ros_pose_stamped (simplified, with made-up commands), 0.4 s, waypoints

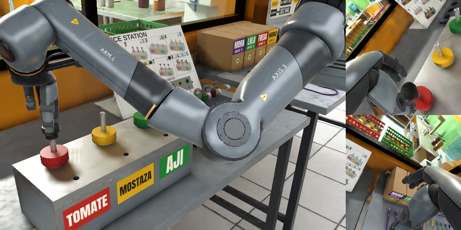R 432 -396 467, -1 0 -100, 90 -43 -1, 96, tips 17 -13 122, 29 106 123, 6 107 125, -18 107 121. L 500 530 222, 0 0 -100, -79 61 1, 52, tips 17 -12 124, 27 -81 124, 6 -81 125, -13 -40 66. Base. Camera -67 908 543, 51 -74 -43, -82 -58 3
right_pose: {position: {x: 0.4317, y: -0.3959, z: 0.4666}, orientation: {x: -0.845, y: -0.535, z: 0.002, w: 0.003}}
right_gripper: {position: 0.0960}
right_thumb: {thumb_x: 0.0169, thumb_y: -0.0127, thumb_z: 0.1219}
right_index: {index_x: 0.0291, index_y: 0.1060, index_z: 0.1235}
right_middle: {middle_x: 0.0056, middle_y: 0.1070, middle_z: 0.1246}
right_ring: {ring_x: -0.0180, ring_y: 0.1068, ring_z: 0.1211}
left_pose: {position: {x: 0.4998, y: 0.5300, z: 0.2223}, orientation: {x: 0.442, y: -0.897, z: -0.002, w: 0.002}}
left_gripper: {position: 0.0521}
left_thumb: {thumb_x: 0.0166, thumb_y: -0.0123, thumb_z: 0.1235}
left_index: {index_x: 0.0266, index_y: -0.0808, index_z: 0.1245}
left_middle: {middle_x: 0.0056, middle_y: -0.0809, middle_z: 0.1246}
left_ring: {ring_x: -0.0131, ring_y: -0.0400, ring_z: 0.0665}
base: {forward: 0.0000, left: 0.0000, turn_left: 0.000}

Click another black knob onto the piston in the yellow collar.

right_pose: {position: {x: 0.4316, y: -0.3960, z: 0.4665}, orientation: {x: -0.845, y: -0.535, z: 0.002, w: 0.003}}
left_pose: {position: {x: 0.5030, y: 0.4752, z: 0.2609}, orientation: {x: 0.370, y: -0.929, z: -0.002, w: 0.000}}
left_gripper: {position: 0.0526}
left_thumb: {thumb_x: 0.0168, thumb_y: -0.0124, thumb_z: 0.1235}
left_index: {index_x: 0.0267, index_y: -0.0810, index_z: 0.1245}
left_middle: {middle_x: 0.0056, middle_y: -0.0806, middle_z: 0.1245}
left_ring: {ring_x: -0.0133, ring_y: -0.0403, ring_z: 0.0662}
